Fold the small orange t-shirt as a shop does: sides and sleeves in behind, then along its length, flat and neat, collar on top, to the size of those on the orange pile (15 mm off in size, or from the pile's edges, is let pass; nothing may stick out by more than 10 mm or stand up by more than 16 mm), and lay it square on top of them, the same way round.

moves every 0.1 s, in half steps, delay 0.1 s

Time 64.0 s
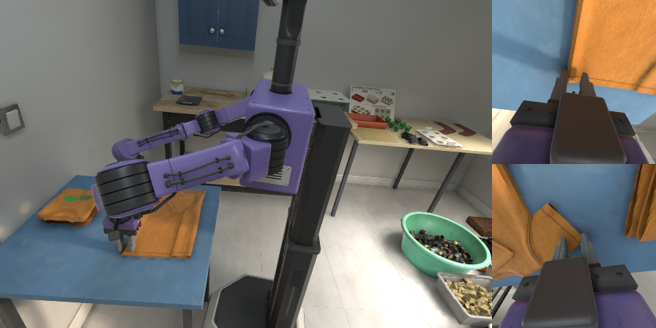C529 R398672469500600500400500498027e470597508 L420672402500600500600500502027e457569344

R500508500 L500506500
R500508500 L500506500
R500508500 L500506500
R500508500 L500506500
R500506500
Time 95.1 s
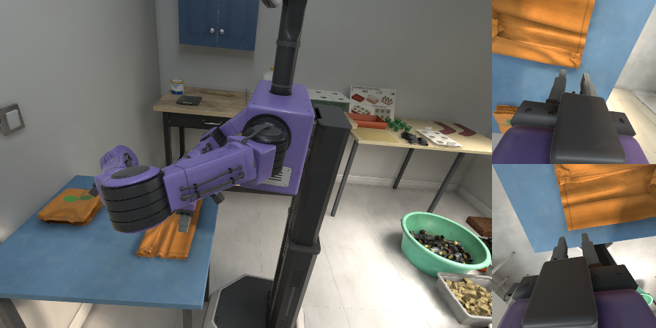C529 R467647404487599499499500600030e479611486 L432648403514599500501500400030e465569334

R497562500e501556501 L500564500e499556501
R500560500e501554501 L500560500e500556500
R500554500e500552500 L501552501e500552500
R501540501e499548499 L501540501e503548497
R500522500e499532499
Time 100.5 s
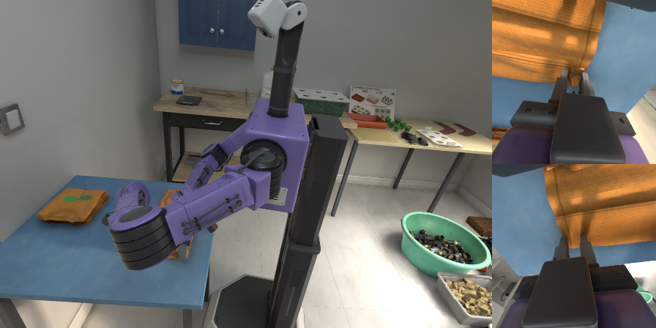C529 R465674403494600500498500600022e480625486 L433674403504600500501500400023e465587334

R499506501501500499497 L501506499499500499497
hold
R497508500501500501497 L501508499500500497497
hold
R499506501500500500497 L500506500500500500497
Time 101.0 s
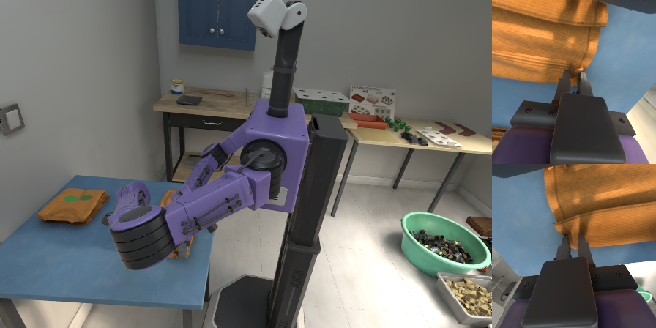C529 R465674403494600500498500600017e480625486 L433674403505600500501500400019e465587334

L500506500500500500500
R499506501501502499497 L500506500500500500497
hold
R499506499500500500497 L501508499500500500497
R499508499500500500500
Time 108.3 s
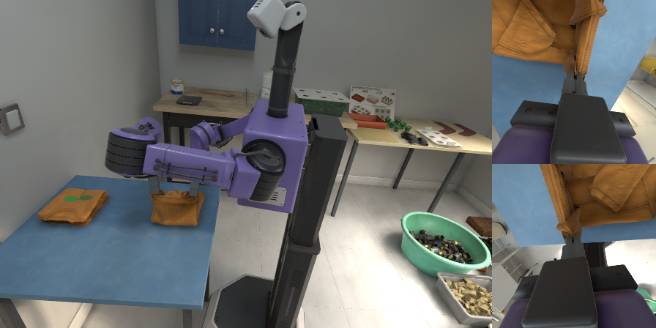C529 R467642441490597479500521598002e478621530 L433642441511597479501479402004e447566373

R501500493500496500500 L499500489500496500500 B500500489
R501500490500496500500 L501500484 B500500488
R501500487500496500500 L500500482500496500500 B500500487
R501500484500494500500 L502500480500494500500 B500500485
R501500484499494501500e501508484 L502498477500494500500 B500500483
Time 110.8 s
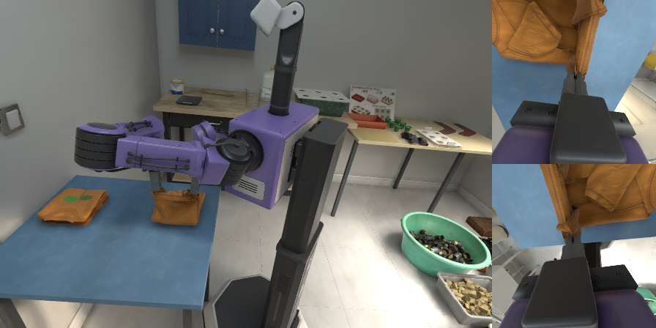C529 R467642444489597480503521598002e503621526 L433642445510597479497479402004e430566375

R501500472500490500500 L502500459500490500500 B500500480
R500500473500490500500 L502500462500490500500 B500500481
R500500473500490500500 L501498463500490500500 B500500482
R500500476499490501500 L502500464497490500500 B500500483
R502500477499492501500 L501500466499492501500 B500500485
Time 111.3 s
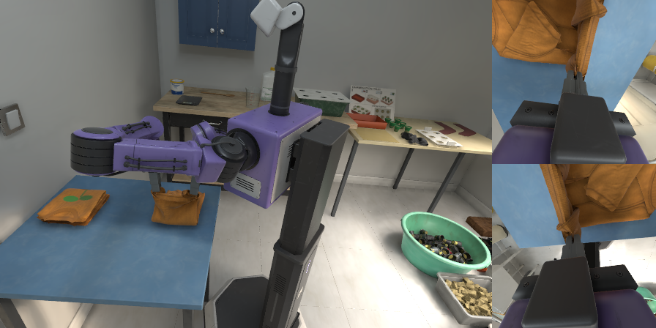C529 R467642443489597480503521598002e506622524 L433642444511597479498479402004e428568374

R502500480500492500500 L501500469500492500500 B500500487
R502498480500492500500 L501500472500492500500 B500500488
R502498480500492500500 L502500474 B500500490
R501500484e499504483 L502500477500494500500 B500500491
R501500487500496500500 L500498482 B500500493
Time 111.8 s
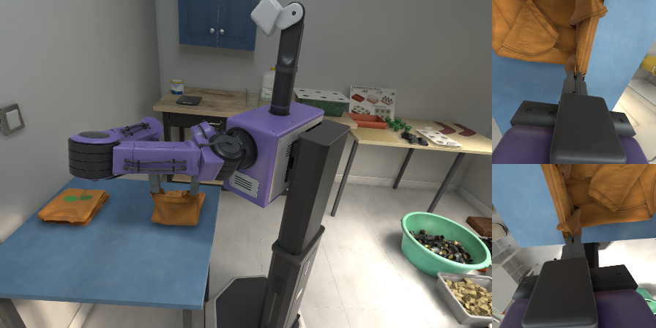C529 R467642442489597479501521598002e509622521 L433642442511597479500479402004e428570371

R502500489500496500500 L502498483500496500500 B500500495
R501500490500496500500 L502500486499496499500 B500500497
R501500490499496499500 L501500487
L500500492
R501500496 L500500494500498500500
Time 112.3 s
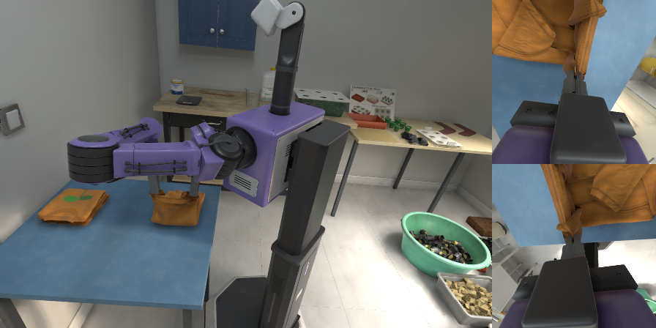C529 R467642441490597479499521598002e509622520 L433642440512597479501479402004e429571369

L501500496
R501500499
hold
hold
hold
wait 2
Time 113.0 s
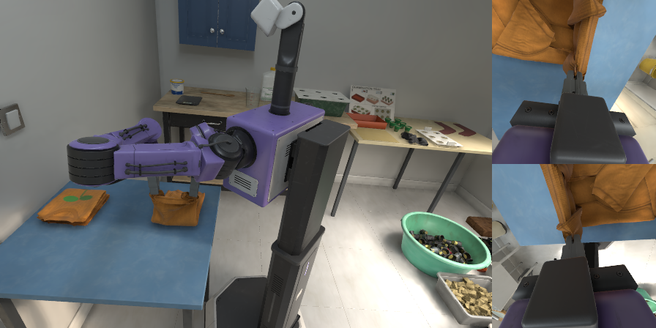C529 R467642440490597479499521598002e509622520 L433642439512597479502479402004e429571369

R500500506497500500500 L502500507497500500500
R501500514494500500500 L501500514494500500500
R501502523490500499500 L501502523490500499500
R501504528489500501500 L499502528489500501500
R500504530487500499500 L500504533487500499500
R500506533484500499500e537532525 L499506534486500501500
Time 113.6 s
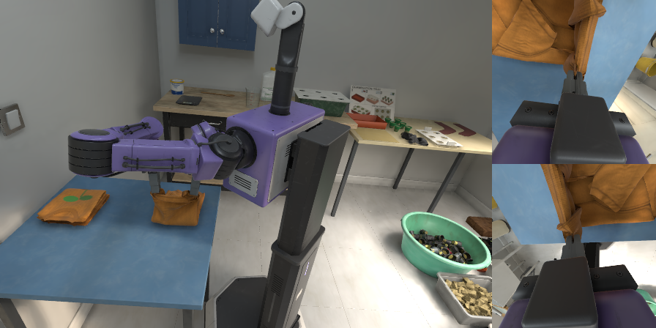C529 R467642444490596473499527596002e513625524 L433642443511596474502473404004e425568378

R500506535484500499500e542534525 L500508535484500499500
R501508538482500500500e548536524 L501508538483500501500
R499510540482500500500e548534524 L501510541482500500500
R501512541482500500500e552534523 L499512543482500500500
R501514541482500500500 L499514543480500498500
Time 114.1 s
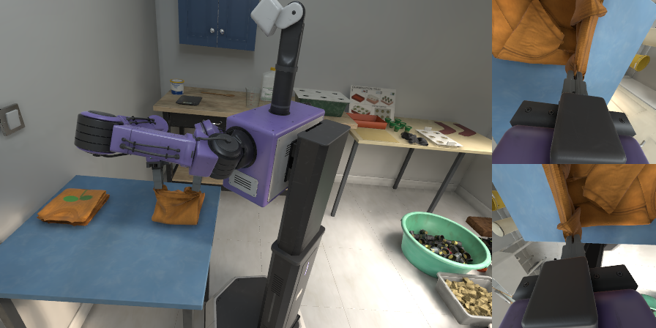C529 R467644452490592461499539592002e524633529 L433644451511592461502461408004e422564396

R501516541480498498500 L499514543480500498500
R501518541479498500500 L502516542479502500500
R501520541479500500500 L501518544480500501500
R501522541479500500500e558530507 L501522544479500500500
R499526540477500498500 L499526543479500500500
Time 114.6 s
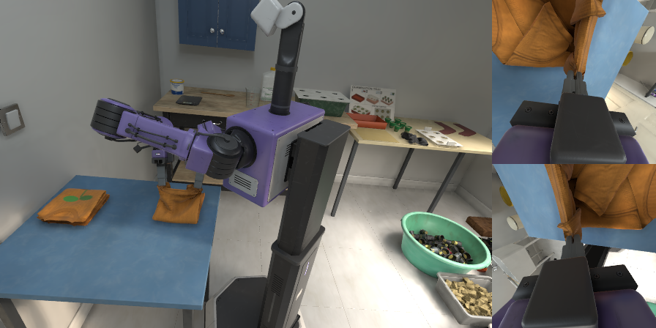C529 R467648461490584447499553585002e536639533 L434648461512584447502447415004e422564417

R501532538477500498500 L499532540479500500500
R501536538479500500500e552516514 L501534538479500500500
R500536535479500500500e545506525 L501536538479500500500
R499534534479500500500e538496532 L500536535482500500500
R499534531480500498500e533492532 L500534533483500501500
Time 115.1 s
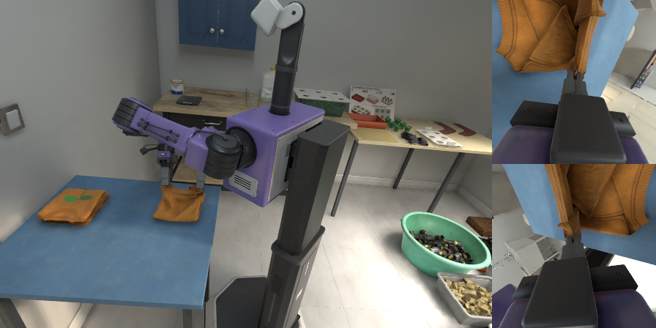C529 R468655469491574434498566575002e547642536 L434655470512574434501433426004e427571436

R500534530482500500500e527490533 L500532530484502499500
R500532524484500499500e523488531 L501532525484502499500
R501530523484500499500e520488529 L500530524484500499500
R501528520487500499500e515490522 L500528518486500501500
R500526518487502499500e513494515 L500526518489500501500
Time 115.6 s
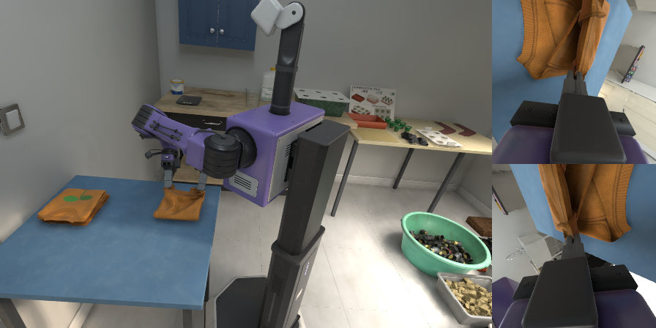C529 R468661475491566425499575566002e551640541 L434661475512566426501425434004e433578447

R499524516490500499500e512496511 L499526516492500500500
R499524513490500499500e508496510 L501524514492500500500
R501522511492500500500e505494510 L501522511492500500500
R500518508492500500500e505494510 L499518510493500499500
R500514508494500500500 L500516508494500500500
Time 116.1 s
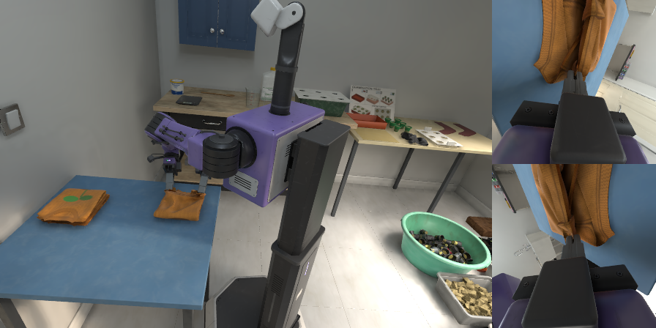C529 R468667478491559420499580559002e554639544 L434667479512559420501420441004e441588455

R500512506496500499500 L500514506
R500508503
hold
R500502500
hold
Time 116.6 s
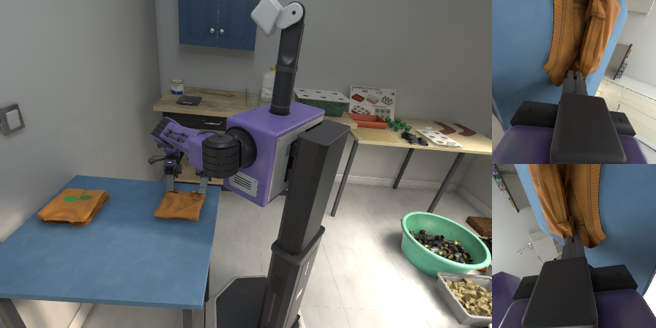C529 R468669479491557418499582558002e554638545 L434670480512558419501418442004e443591457

hold
hold
hold
hold
L500500500499500499500
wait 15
R500500500499500501513 L500500500500500500511
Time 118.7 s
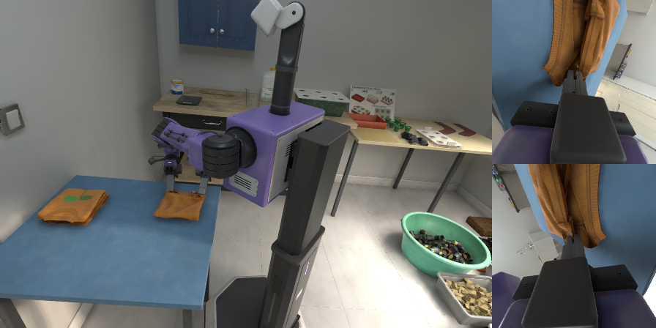C529 R468670480491557419499582558002e554638545 L434669480512557419501418443004e443591457

hold
R500498500 L500498500
L499498501
R500496503 L499496501
L500496503
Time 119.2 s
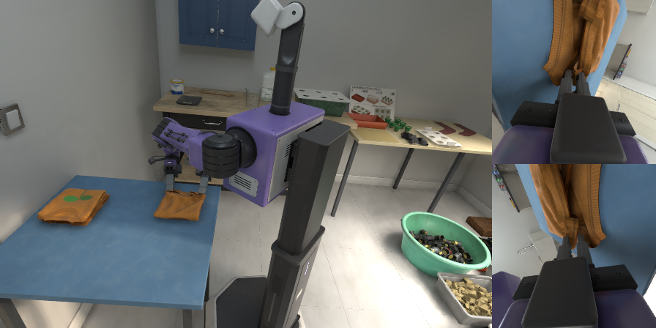C529 R468669480491557418499582557015e554638545 L434669480512557419501418443015e443591457

R500496506 L500496503
R500494506 L500494506
R499492507 L499492507500502500500
R500492508 L499492510
R499490516503500500500 L499490516
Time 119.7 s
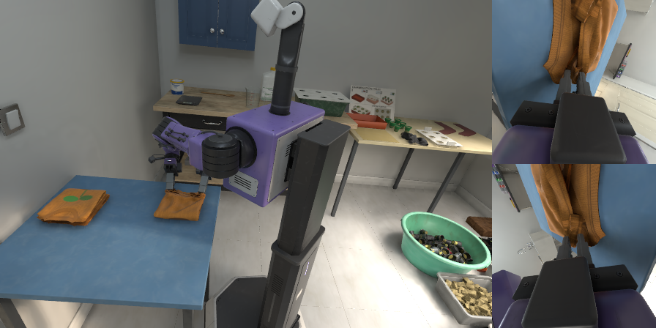C529 R468668481491557418499582557015e554638545 L434668481512557419501418443015e444591457

R500488521 L500488521503500500500
R498484526504500501500 L498486526
R498484526506500500500e503492511 L498484526506500500500
R500482524507500501500 L498482523506500500500
R500482518508500500500 L500480518507500501500
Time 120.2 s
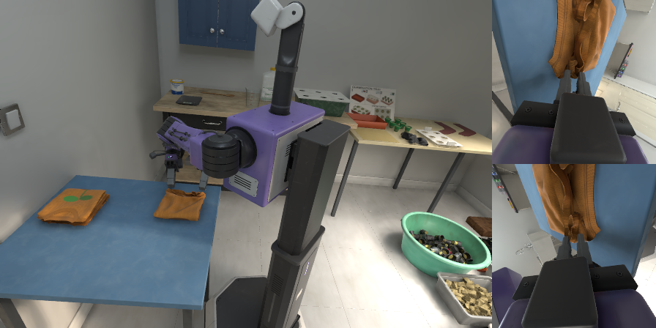C529 R468665486491560420499580560015e555636548 L434665487512559420500420440015e447591460

R499480516510500501500 L499480513510500501500
R501478511513500501500 L499478510513500501500
R502474510516502501500 L496476507517498499500
R503472508520502502500 L497474506520498499500
R503472508521502503500 L497472506523498499500
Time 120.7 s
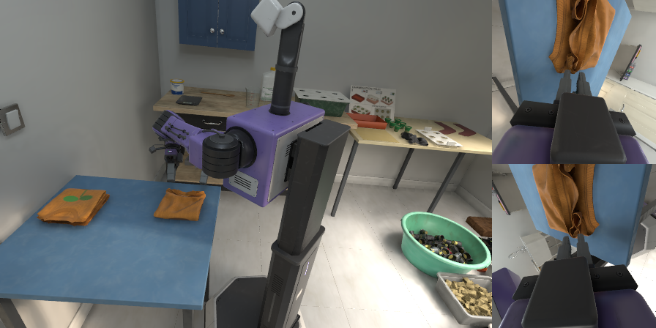C529 R468660489490568427499573568015e554632553 L433660489512567427501426432015e442583457

R505472507524502503500e488480516 L496470504525498499500e458458454
R505472507524502503500e487480515 L496470504527498500500
R504472504524502503500e482478514 L494472503525498499500
R503474503524500503500e482478514 L496474502524498500500
R503478503523500502500 L494478500523498499500
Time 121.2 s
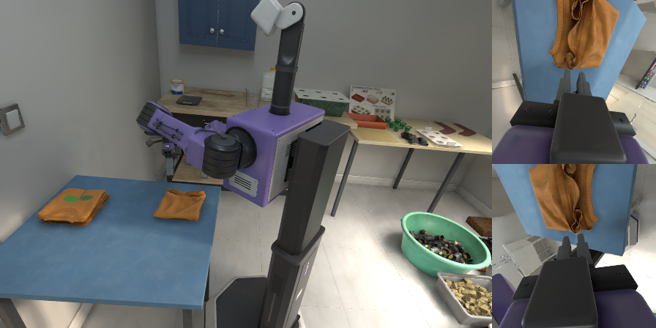C529 R469654490487580441499559580015e551627556 L433654490514580441501441420015e434574447

R503480503520500502500 L497480500520500499500
R504484501517502502500 L497482500515500498500
R503488500 L499488499510500498500
hold
hold
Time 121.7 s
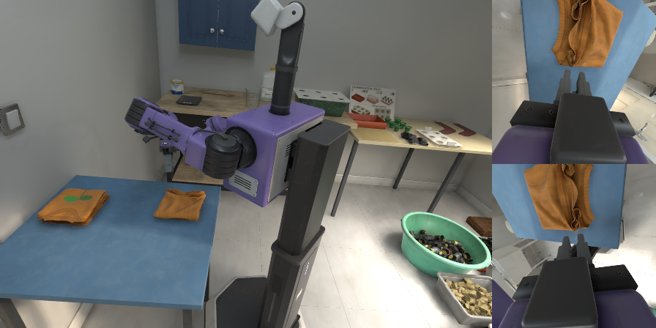C529 R470650491486586450499550587015e548623558 L432650490515586450500450414015e430570440

hold
R500502500
L500502500
Re504496496 Le500498503
Re507488493 L500502500e499494504
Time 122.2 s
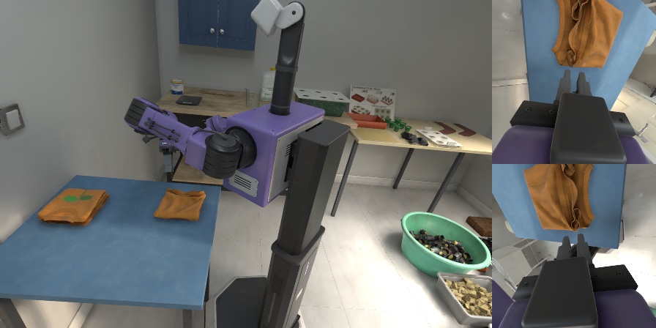C529 R470651491486586450499550586015e548623558 L432651490515585450500450414015e430571440

Re509482490 Le500488506
Re511478488 Le502486507
Re511474488 Le502484507
Re512472487 Le502484507
Re512472487 Le503484508
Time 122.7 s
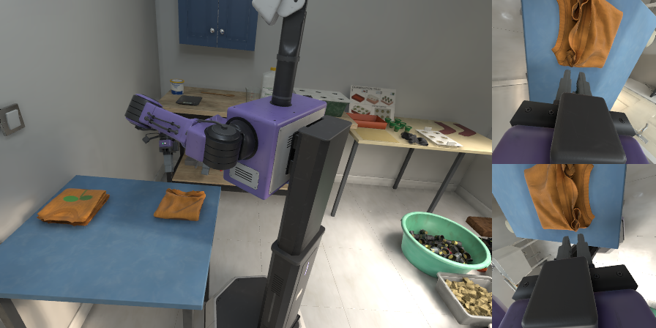C529 R469650491486586450499550586015e550620556 L432651490515585450501450414015e430568442

Re511472488 Le503484508
R500500500e509474490 L500500500e503486506
R500498500500500500500e507480493 Le502488504
Re504486496 L500498500
hold
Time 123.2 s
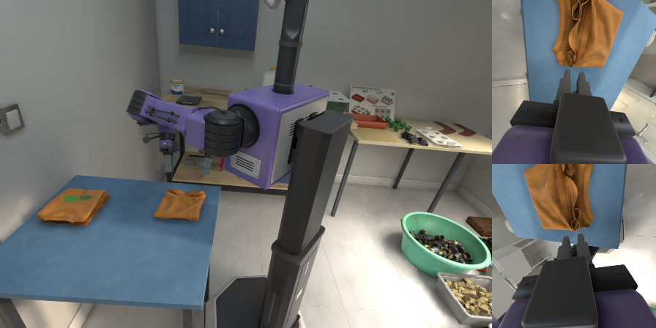C529 R470651490487585450499550586015e552613553 L432651490515585450501450414015e431565443

hold
hold
R499498501501496501540 L501498493501496501540
R497496500503490503540 L502498486504490501540
R497496497503486506540 L500498479506486503540
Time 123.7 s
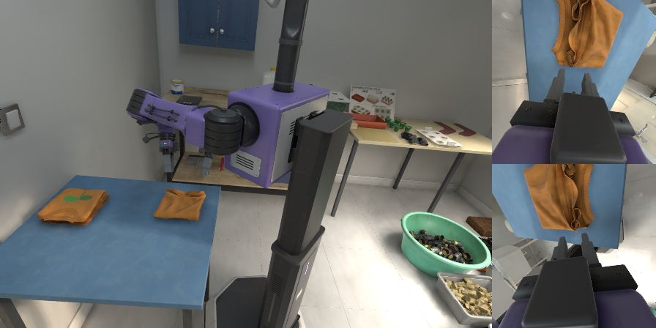C529 R469650491487586450496550587055e552613553 L432650489515586451503450413055e430564442

R494494495503484506539 L499498475507482501521
R495494493503482506500 L500496473509480502500
R494494495503480506500 L503496470510478501500
R494494495505480507500e483500492 L504496469510478501500
R494494495506478508500e482502490 L504496466511476499500
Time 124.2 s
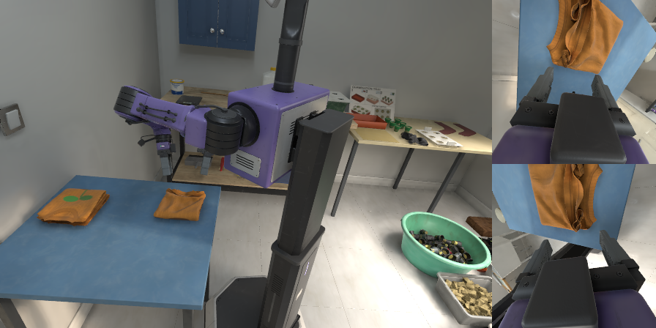C529 R468649490490587451482547586094e548612553 L432650483521589460516457411076e425560432

R493494493506476508500 L504498463511474502500
R491496492506474508500 L505498462513470501500e481490423
R491496492505472510500 L505498462514470502500e483494420
R490496491505470510500 L505498462514468502500
R491496489506470511500 L508498461514468502500
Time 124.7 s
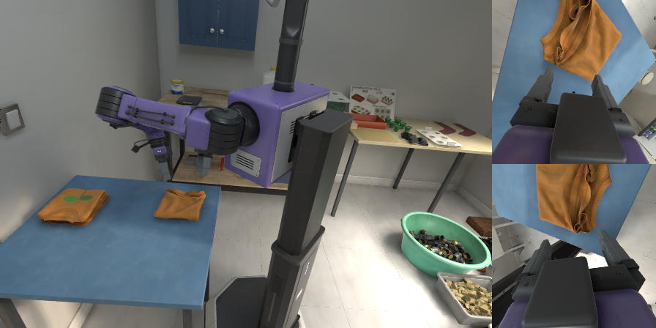C529 R466648488493588453464542583094e545612552 L433650476527593473534465413076e421558419

R489496488508468510500 L508498461514466502500
R489498488508468510500e472498486 L509498463514464502500
R488498486508466512500e472500483 L511498464517464502500
R488498486508466512500e475502483 L511500464517462502500
R487500485508466512500 L512500465517462502500
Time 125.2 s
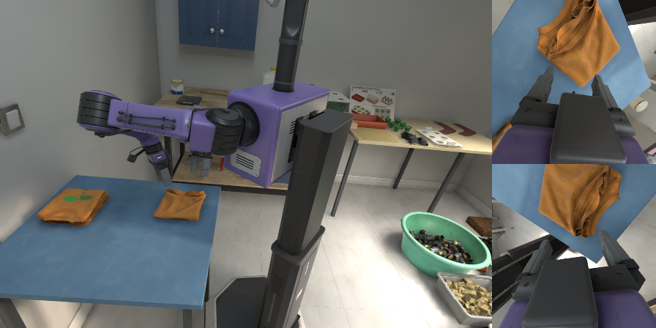C529 R464648486497590457441534574094e539611549 L434649468530595492557476421076e420556400

R487500485508464512500 L511498470517462502500
R487500485508464512500 L513498471517462502500
R488500484508464512500e474498482 L513500474517462502500
R486500482508466512500e473500479 L514500475516462503500
R483502480506466511500e473500476 L519502476516464503500
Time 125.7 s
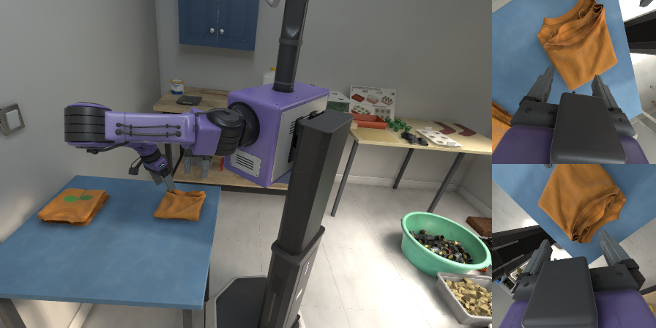C529 R461648482500593463419522555094e531610545 L437649460527595515580487441076e425558377

R482504478506468511500e472498475 L521506476514464502500
R482506475506468511500e472498472 L524510479516466501500
R482508473508470510500e473500470 L527514479516466501500
R480510471506470511500 L530516479516466503500
R479512470506470511500 L530520479516468503500
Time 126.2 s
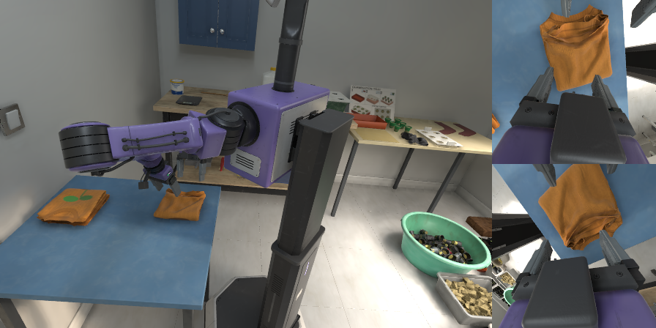C529 R456650477502595468407513534094e525610539 L442652455519593533593494463076e433563362

R480512471506470511500 L529520480514468502500
R482514473506470511500 L527522482514468502500
R485514475506472511500e483504468 L523522486514468502500
R486516477506472511500e487506469 L524524489514470502500
R489516479506472508500e489506474 L518522492513470504500
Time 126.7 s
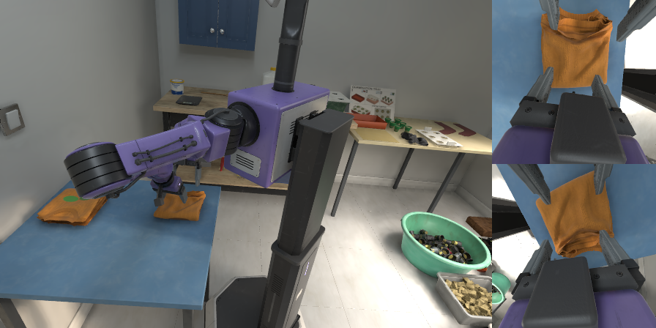C529 R452653471501596473401505512094e520610533 L448657451508588546599498487076e441567352

R491518483506474508500 L514522494511472502500
R495518488505480507500 L508522497510478501500
R498518490503488506500 L507522498507486501500
R500520492 L506522500
R500524492 L507522501
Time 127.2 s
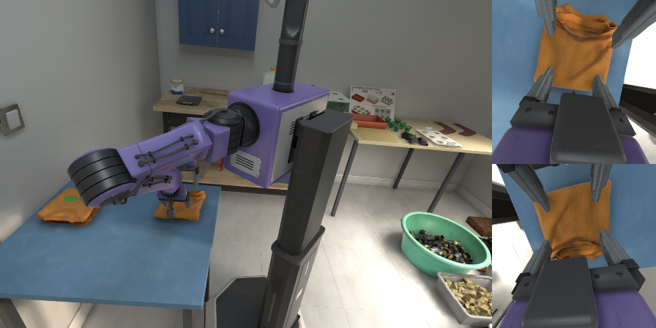C529 R451657468500597476400500498094e519611529 L450661450499585553600500502076e442569351

R501526493 L504520501
R500526494e508512488 L506520500
R501524496 L503520500
R500524497 L503520500
R501522499 L500516500
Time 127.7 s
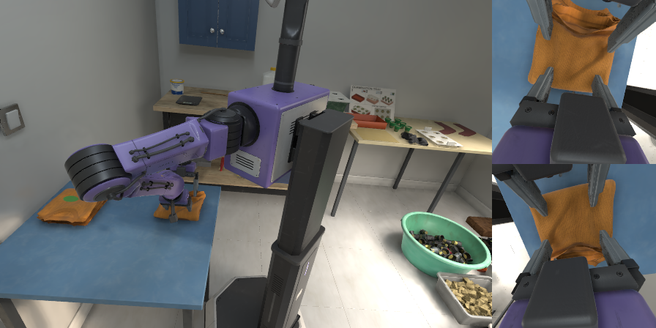C529 R451662466500597476400500498094e520613527 L451666450499585553600500502076e438569355

R501518499 L500514500
R500512500
R500506500
hold
hold
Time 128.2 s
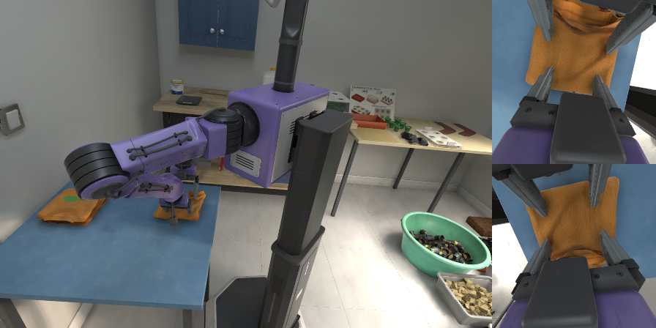C529 R451665466500597476400500499094e520614527 L451668450499585553600500502076e437569357

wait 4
L500504500
L500506500
L500508500
L500506500
L500506500
L500506500
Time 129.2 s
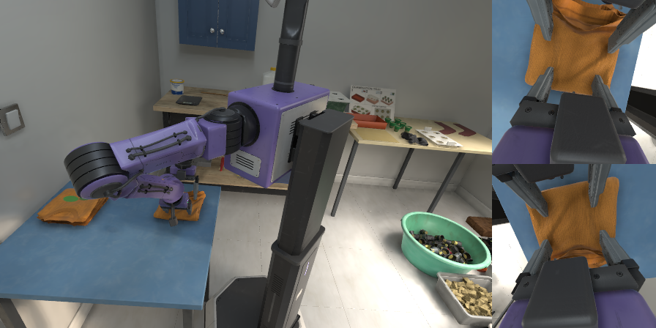C529 R451665466500597476400500499094e520613527 L451669450499585553600500502076e436570358

L500506500
L500506500
L500506500
L500506500
L500508500
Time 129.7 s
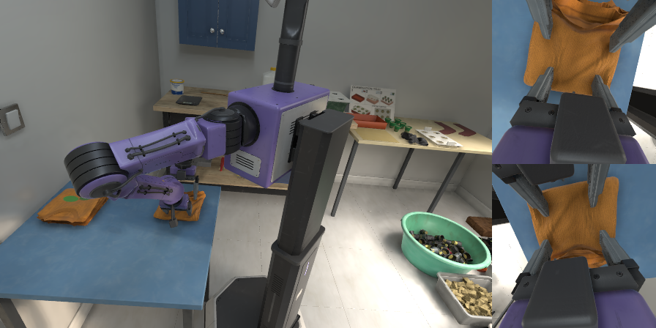C529 R451665466500597476400500499094e520613527 L451670450499585553600500502076e436570359

L500508500
hold
L500506500
hold
hold
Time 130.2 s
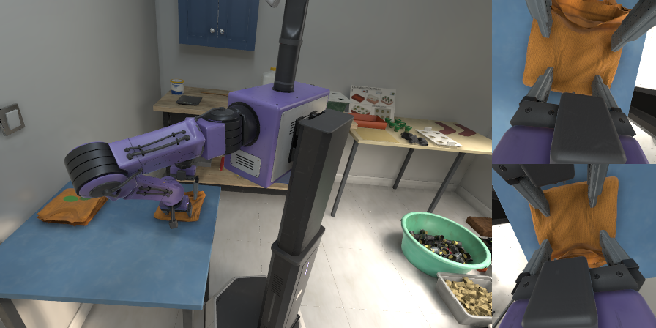C529 R451665466500597476400500499094e520613527 L451672450499585553600500502076e435571359

hold
L500504500
hold
hold
L501504499
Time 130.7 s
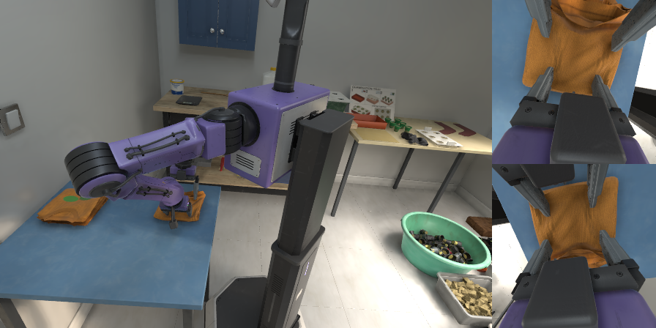C529 R451665466500597476400500499094e520613527 L451672450499585553600500502076e435571359

hold
hold
L500506500
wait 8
R500502500
R500506500
R500510500
R500512500
R500512503
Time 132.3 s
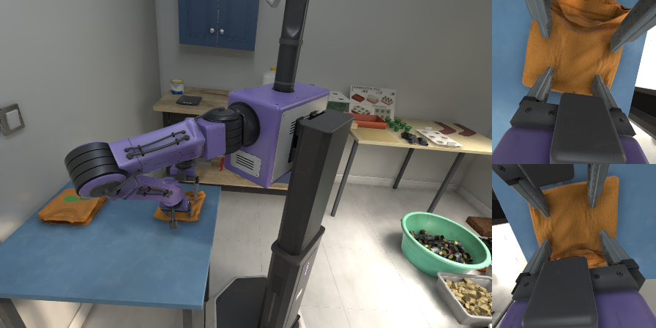C529 R451666466500597476400500499094e520614526 L451672450499585553600500502076e435571360

R500514503e505508494
R500514503
R500514500
R499510501
R500510503
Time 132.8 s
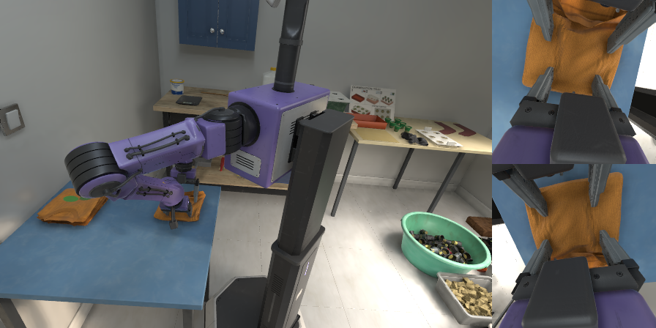C529 R451669466500597476400500498094e521615526 L451672450499585553600500502076e435571360

R500508506
R500508508
R499506513
R498506517
R498504517
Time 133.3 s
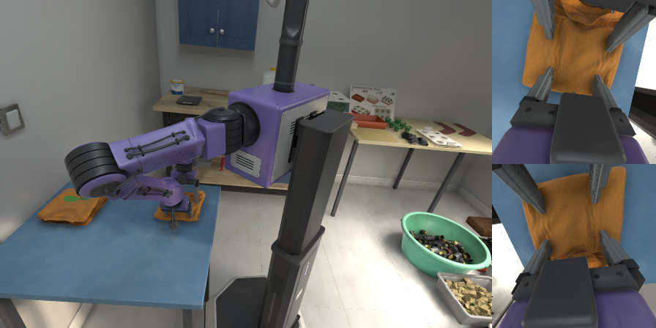C529 R451671468500597476400500498094e522615526 L451672450499585553600500502076e435571360

R500504518
R500502518
R498502520497500500500
R498502520e510504507
R498502523496500499500
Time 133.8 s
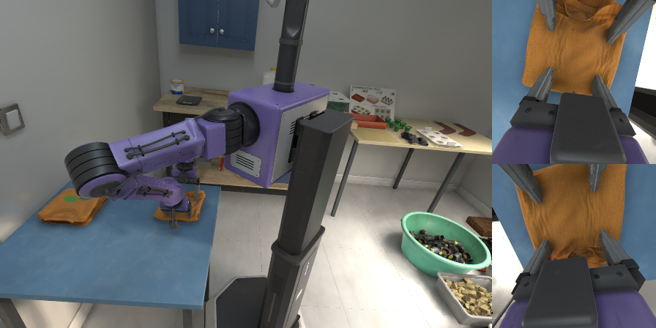C529 R451671472500597475400500498094e522615528 L451672450499585553600500501076e435571360

R498502523496500499500
R498502523496500499500
R498502523494500500500
R498502526494500500500
R498500526494500500500
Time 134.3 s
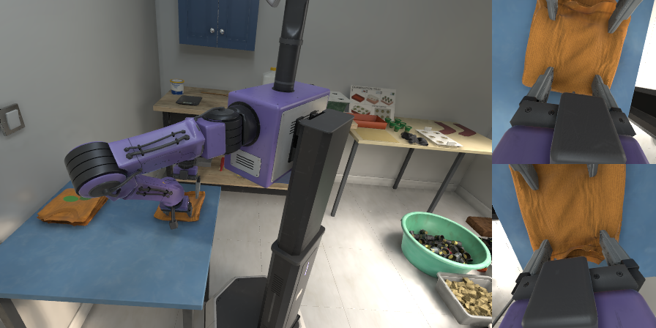C529 R451672477500596471400500498094e525615531 L451672450499585553600500501076e435571360

R500500524494500500500
R500500524496500499500
R498502523496500499500e509504508
R497502524496500499500e509504505
R498502523494500500500
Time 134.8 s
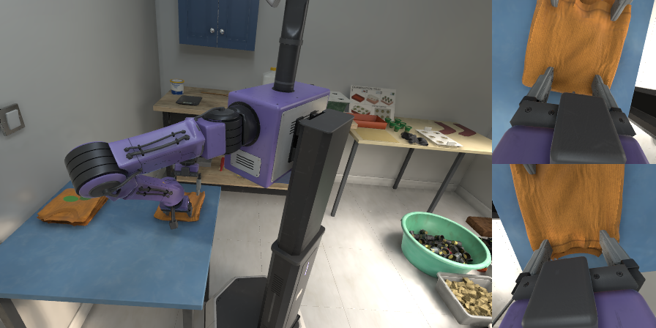C529 R451672482500595468400500498094e527616534 L451672450499585553600500501076e435571360

R498500523
R500500521497500500500
R500500521
R500500521
R498494520
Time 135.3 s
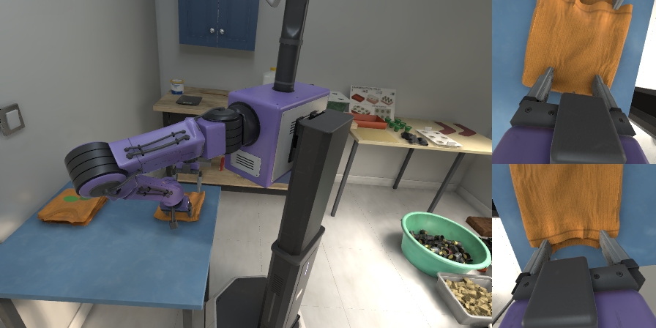C529 R451672487500594466400500498094e529615536 L451672450499585553600500501076e435571360

R498490520
R498484517
R499484513
R499480507e499498504
R500480503503500500500
